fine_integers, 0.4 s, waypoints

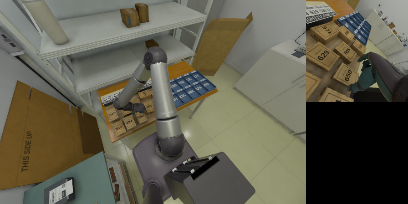R 408 26 883, -5 0 -100, 0 -100 0, 58, tips 15 -3 124, 15 97 125, 6 44 71, -10 40 63, -21 39 57. Base. Camera 4 120 1619, 49 -27 -83, -47 -88 0
40806,2637,88347,-31378,51,720,5850,1473,-300,12434,1483,9661,12544,644,4437,7078,-1008,4039,6297,-2146,3926,5677,0,0,0

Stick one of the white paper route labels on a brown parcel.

40848,2647,89055,-31388,49,783,5825,1481,-289,12435,1485,9654,12544,642,4329,7446,-1008,4039,6497,-2146,3926,5877,20,-2,0
